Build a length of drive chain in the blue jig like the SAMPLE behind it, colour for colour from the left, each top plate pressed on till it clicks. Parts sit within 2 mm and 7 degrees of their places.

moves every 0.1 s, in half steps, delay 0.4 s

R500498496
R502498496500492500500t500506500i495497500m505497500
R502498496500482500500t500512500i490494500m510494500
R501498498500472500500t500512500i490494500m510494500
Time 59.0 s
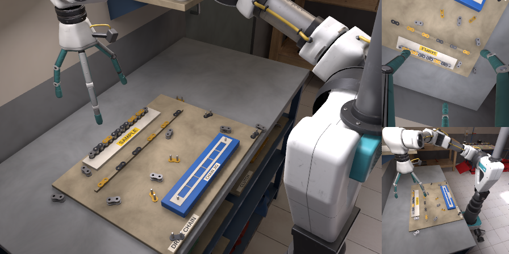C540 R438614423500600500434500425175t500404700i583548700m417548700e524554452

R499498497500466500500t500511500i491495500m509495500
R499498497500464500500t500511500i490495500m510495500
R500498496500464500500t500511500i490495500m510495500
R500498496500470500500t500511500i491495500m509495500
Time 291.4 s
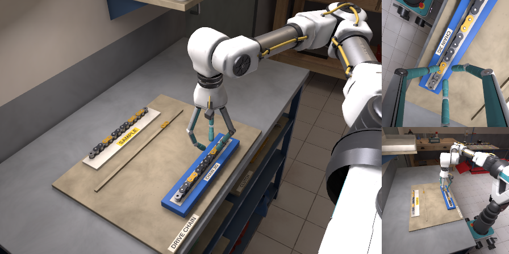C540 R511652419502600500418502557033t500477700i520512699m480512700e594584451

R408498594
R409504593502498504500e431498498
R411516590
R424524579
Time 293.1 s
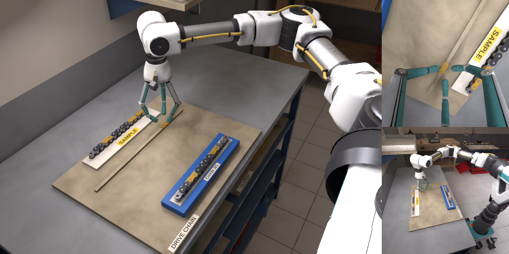C540 R475658456500600500417500555032t500478700i520511699m481511700e567585450

Rt500506500i497498500m504497500
Rt500505500i497498500m504497500
R501502498t500505500i497498500m500499500
Rt500500499i497498501
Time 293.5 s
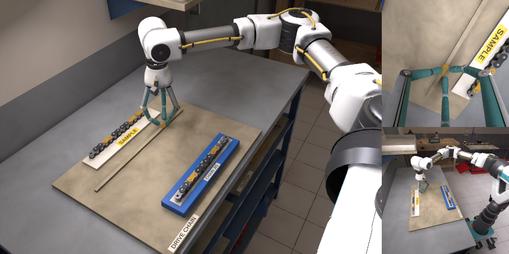C540 R475662456500600500417500555017t500487700i515509699m487508700e568587451

Rt500503499i498499500m503497499
Rt500506498i495497498m507495498
hold
hold
R502490497m506495497
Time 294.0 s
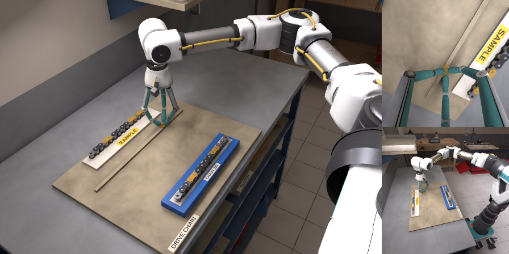C540 R475662455500600500417499555010t500491700i511507700m489507700e568587450

R508474491
R528452478500502500500
R551434462
R574438442e574478505
R591454432500502500500e583484504
R602474422e594494502
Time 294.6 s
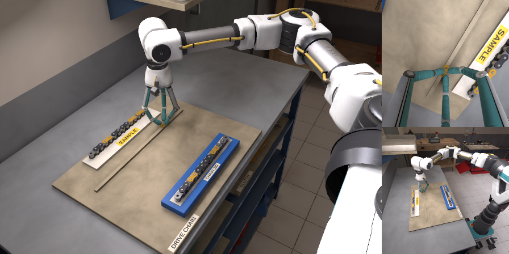C540 R476661455500600500417500555010t500491700i510507699m490507700e568587451

R606488420498504499500e596502498
R609494420e594508494
R609496420e592508490
R606500420499502497500e588508488
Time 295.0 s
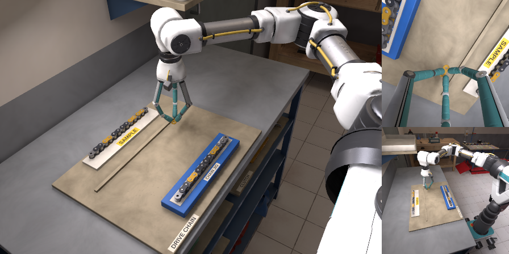C540 R487652447499600501417499556010t500491700i510507699m490507700e578583451

R598500425e587510487
R580502436498502499500e571506486
R559502453498502499500
R535502471
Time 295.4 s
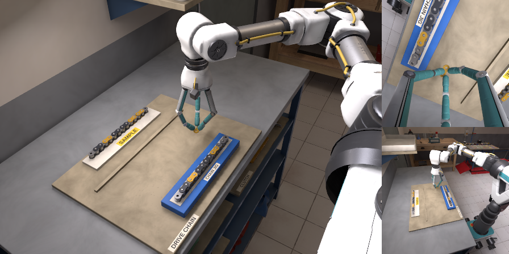C540 R504651435499600501418499558010t500491700i510507699m490507700e593584451

hold
hold
hold
R501498498498500499500
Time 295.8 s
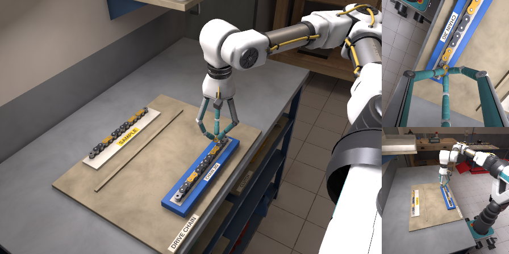C540 R516652426499600501419499558010t500491700i510507699m490507700e605585449

hold
hold
R499498497499502497500
R499500497
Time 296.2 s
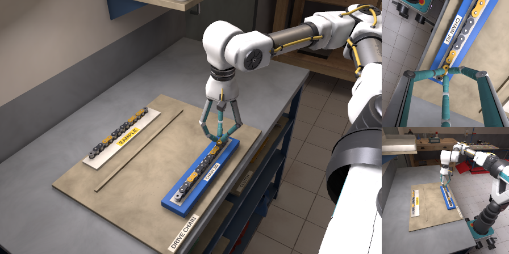C540 R518652424500600500419500559010t500491700i510507699m490507700e606585448

R499504497499502497500
R499506497
R501506498
R499506497
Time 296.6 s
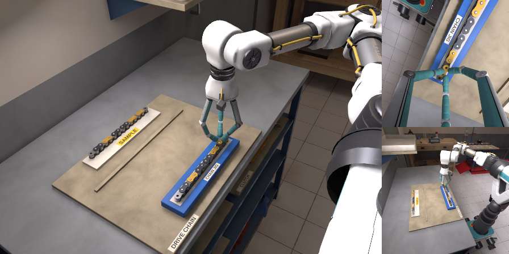C540 R518652424501600499419501559010t500491700i510507699m490507700e606585448

hold
hold
hold
hold
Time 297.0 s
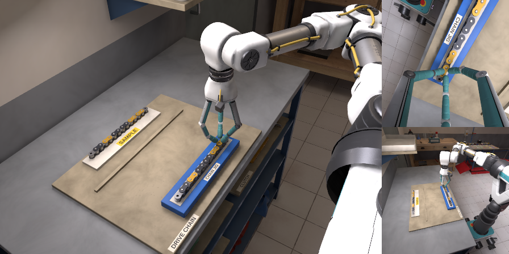C540 R518653424502600499420502560010t500491700i510507699m490507700e605585449

Rt500504498i497497498m505496498
Rt500497499i502500499m500499499
Rt500490500i506502500m494503500
Rt500488500i508504501m491504500
Rm491504500
Rm496502500
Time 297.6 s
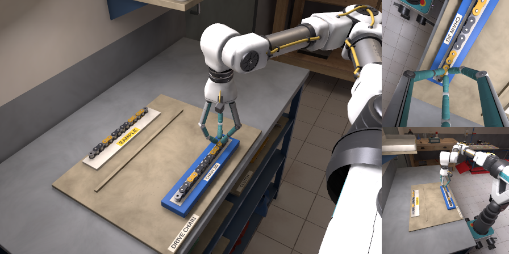C540 R518654424502600499420502560010t500491700i511507699m490507700e605585449

hold
hold
R501494498
R501488498
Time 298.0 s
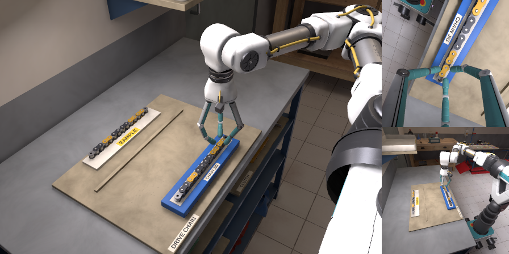C540 R518654424502600499420502560028t500480699i517510700m483510700e605585449

R501480498499498497500
R499474497496498492500
R497472498492498487500
R497476498486496481500
R497482498483494476500
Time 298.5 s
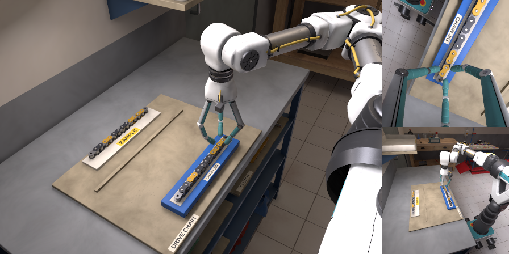C540 R518653425502600499420502560030t500479699i518511700m482511700e605585449

R497490498481494475500
R496494499483494476500
R497498498485496480500
R499498497489496485500
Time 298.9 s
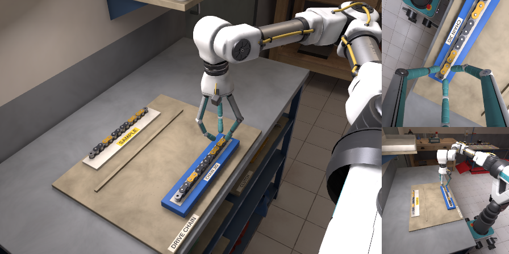C540 R518650424509599494419511558030t500479699i518511700m482511700e601584449

R499498497
hold
hold
hold
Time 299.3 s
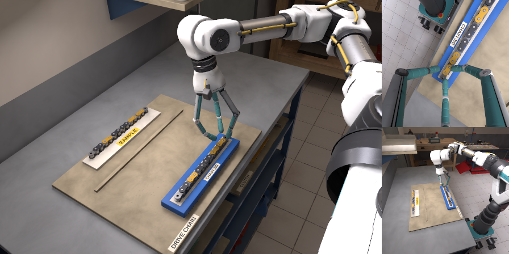C540 R519649424522596485420527554030t500479699i518511700m482511700e593583451

Rt500501500
Rt500515502i497499503m503498503
Rt500546500i494499509m505496509
Rt500575488i486498512m511493512
Rt500580473i479494508m518489508
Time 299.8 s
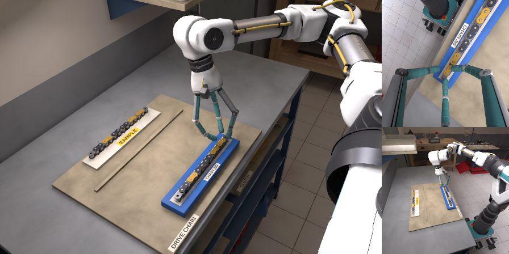C540 R519649424525595483420530552030t500479699i518511700m482511700e591583451

Rt500554474i483495503m515491503
Rm509494500
Rt500503498i497499500m503499500
Rt500489508i490492494m501502496
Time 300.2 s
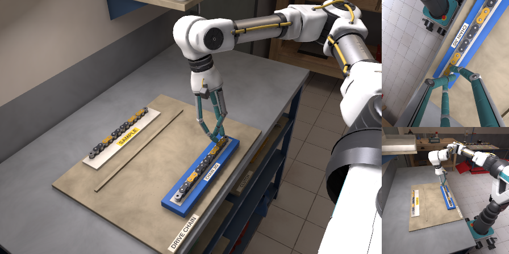C540 R519649424525595483420530552034t500539696i511511711m487507711e591583451

Rt500466519i501496481m500503482
Rt500441524i508497454m494507455
Rt500443516i516502442m488513443
Rt500459506i514502458m487512461
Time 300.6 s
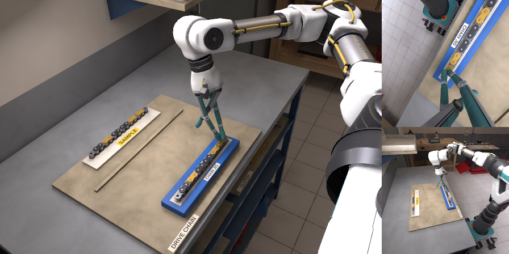C540 R519649424525595483420530552046t500576676i500509713m497498712e591583451

Rt500472505i505504478m493509482
Rt500487501i505503494m495505495
Ri502500494m498502494
hold
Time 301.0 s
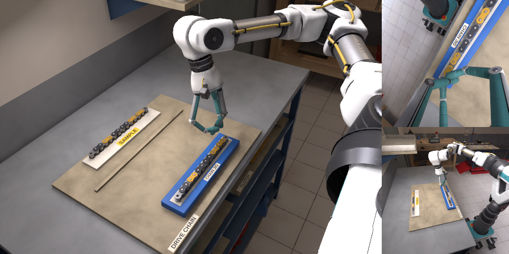C540 R519649424525595483420530552019t500525695i511504664m489500662e591583451

R501502498
R501506498501502498500i500500499
R502510497
R501510496
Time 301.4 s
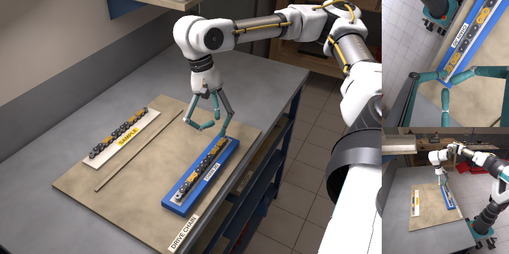C540 R519649424525595483420530552009t500501699i514508648m486508648e591583451

R501510496
R499508497
hold
R501502498
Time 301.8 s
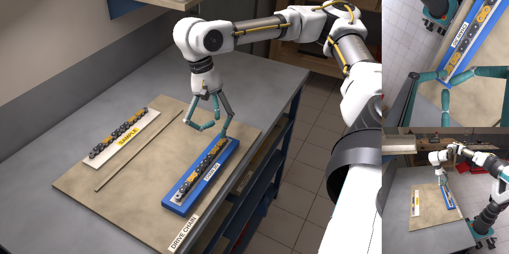C540 R519650424525595483421530553008t500500699i513508646m487508646e591583451

hold
hold
hold
R501502496
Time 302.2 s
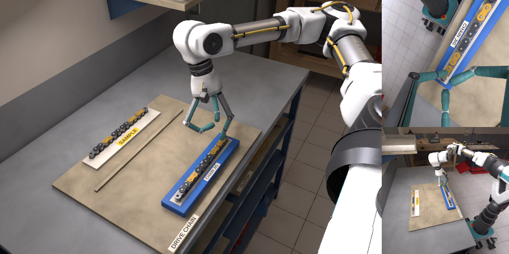C540 R519652424525595484421530553008t500500699i513508646m487508646e591583451

R501508496501498503500
R501514496
R499516497
R499520497
R499524497
R501530496
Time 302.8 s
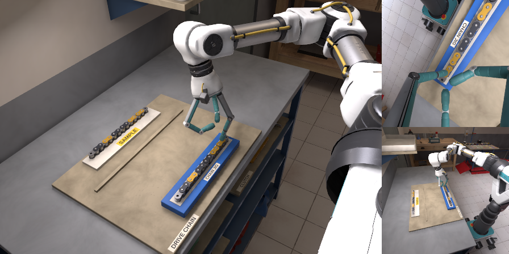C540 R519652424525595484421530553008t500500699i513508646m487508646e591584451

R502534497
R502534497t500501501
R502532497t500503501
R501518498t500504501
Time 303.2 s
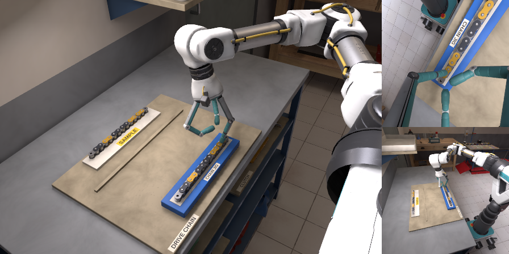C540 R519654424524596484420529553008t500499699i513508646m487508646e591585451

R502504497
R499490494t500504502e501488498
R496478488t500503502e498486499
R483476469
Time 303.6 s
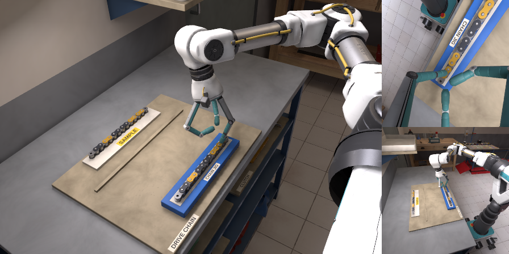C540 R519655424524596484420529553008t500499698i513508646m487508646e591585451

R472478452t500499500
R472490449
R478504458t500498499
R488514475
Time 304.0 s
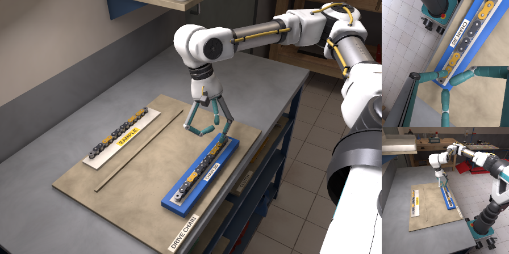C540 R519654424525596484420530552009t500502700i513508646m487508646e591584451

R494520488
R499524494
R501526496
R501530496
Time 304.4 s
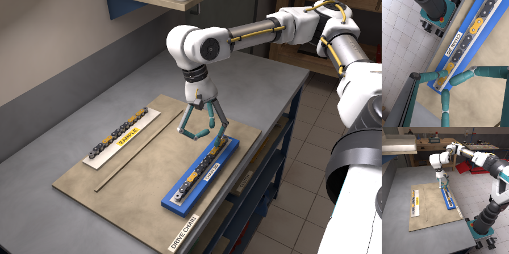C540 R514652417524596484420529553008t500501700i513508646m487508646e585583451

R499536497t500500501
R499536497
R501532498t500502501
R502520497
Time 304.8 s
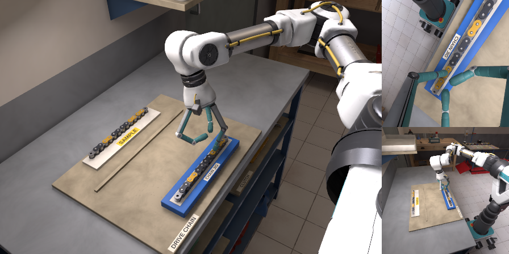C540 R514654416524596484420529553008t500500699i513508646m487508646e584584451

R503504495t500504501
R500490493t500504502
R496478488t500503502
R483476469t500501502e481486499
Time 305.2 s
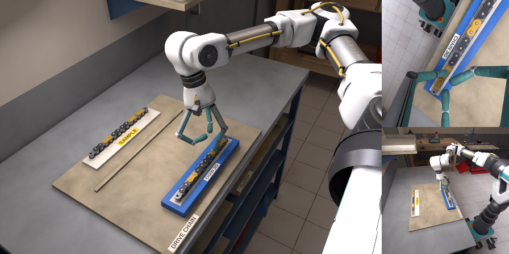C540 R513655416524596484420529553009t500499698i513508646m487508646e584584451

R473478452e467482499
R471492451t500498499
R477506460
R487514476
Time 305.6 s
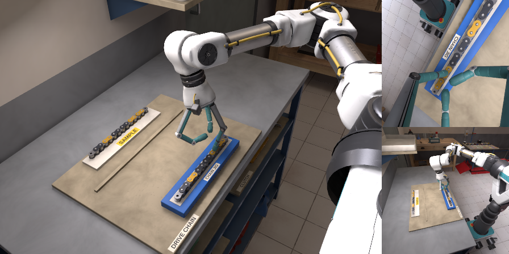C540 R513654416525596484420530553009t500502700i513508646m487508646e584584451

R495518487
R499522494
R501526496
R499532497
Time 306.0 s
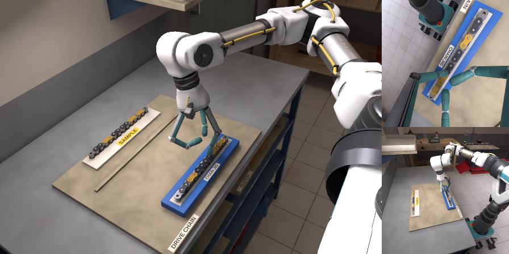C540 R509652409524596484420529553008t500501700i513508646m487508646e578582451

R501536498
R501536498
R502532497t500503501
R502520497
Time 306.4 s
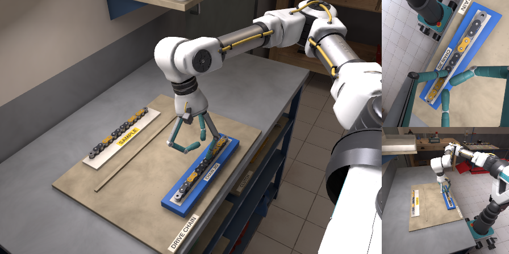C540 R508654408524596484420529553008t500500699i513508646m487508646e576582451

R502504497t500504501
R502488497t500505501
R502474497t500503502
R502474497t500502502
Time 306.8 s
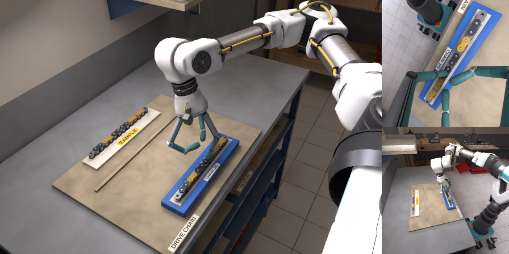C540 R508655408524596484420529553009t500499698i513508646m487508646e576583451

Rt500499501
Rt500498500
R501494496t500498499
hold
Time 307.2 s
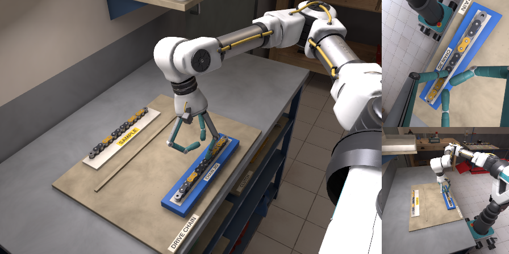C540 R508654408525596484420530553009t500503699i513508646m487508646e576583451

hold
hold
hold
R485498473
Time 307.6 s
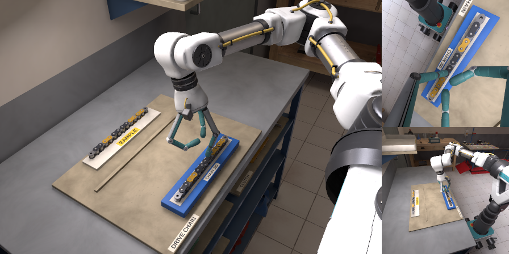C540 R508651408524596484420529553008t500501700i513508646m487508646e577582451

R470500452501502498500
R467506446e450492495
R474514457e462498495
R487518474
R495520487
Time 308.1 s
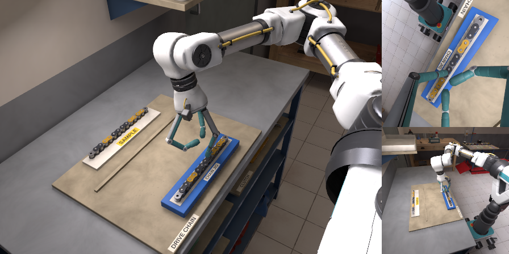C540 R507651406524596484420529553008t500500700i513508646m487508646e576582451

R497524493
R499526497
R499532497
R499538497
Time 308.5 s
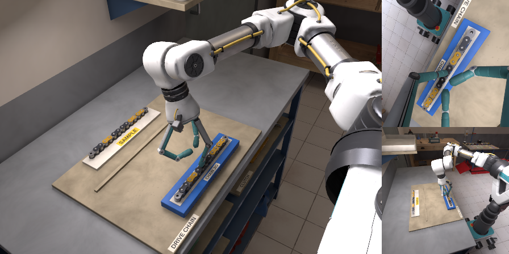C540 R503653400525596484421529553008t500500700i513508646m487508646e568581450

hold
R502534497t500503501
R502520497
R502506494t500504501
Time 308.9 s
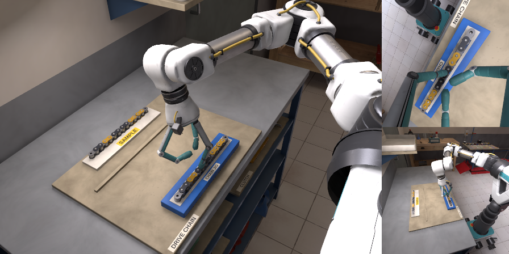C540 R503655400525596484421529553009t500499699i513508646m487508646e568582450

R500490493500500500500t500505501
R496480485t500504502
R483478469
R473480452
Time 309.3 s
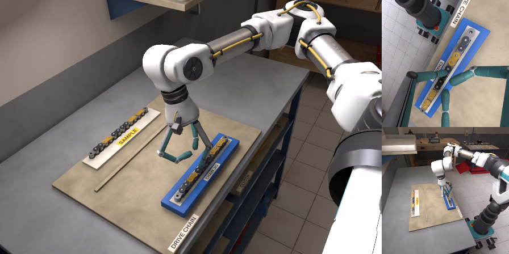C540 R503655400525595484421530553009t500499699i513508646m487508646e567582450

R471492451t500498499
R477506460
R487514476
R495518489t500499500
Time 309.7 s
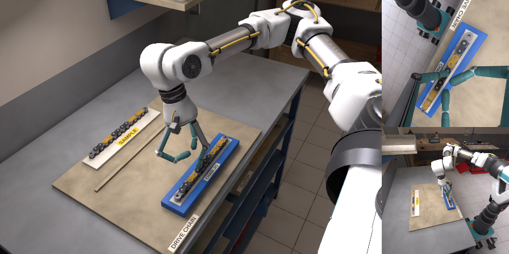C540 R501653398525595484421530553009t500503701i513508646m487508646e566581450

R499522494
R501526496e502510501
R502532497e502514501
R501538498e502516501
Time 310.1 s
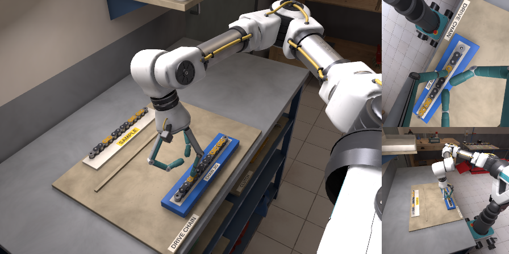C540 R498654392525595484421530553008t500501700i513508646m487508646e560581449

R501538498
R502534497
R502520497t500502501
R502506497t500503501
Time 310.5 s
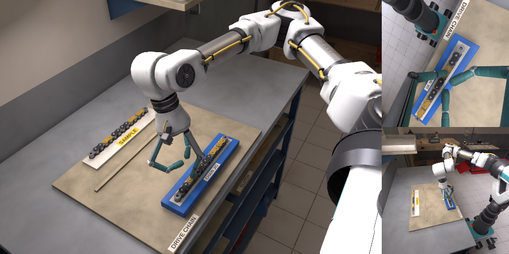C540 R497655392524596484421529553008t500500698i513508646m487508646e559581449

R500490493t500503502
R496480488
R486476468t500502502
R472480452t500500501
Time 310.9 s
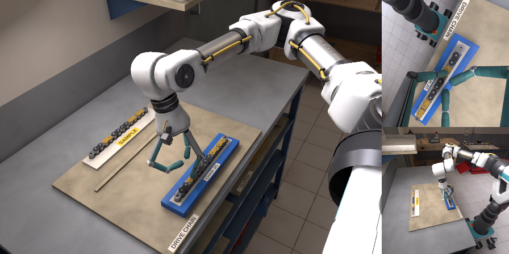C540 R497655392525596484421530553008t500499698i513508646m487508646e559581448

R472492449t500498500
R477506460t500498499
R487516476
R495520487
